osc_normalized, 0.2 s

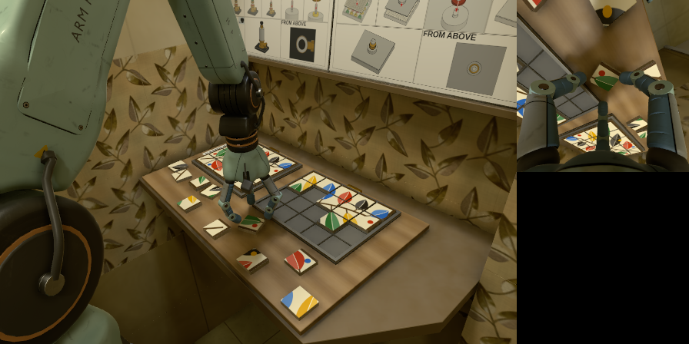R 393 72 857, 1 -1 -100, -12 99 -1, 56, tips 0 -36 147, 31 18 146, -32 18 146. Base. Camera -68 -288 1294, 70 50 -51, 54 -84 -9

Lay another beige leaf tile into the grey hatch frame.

[-0.030, 0.020, -0.044, 0.007, 0.008, -0.056, 0.20, 0.000, 0.000, 0.000, 0.000, 0.000, 0.000, 0.000, 0.000, 0.000, 0.000, 0.000, 0.000]
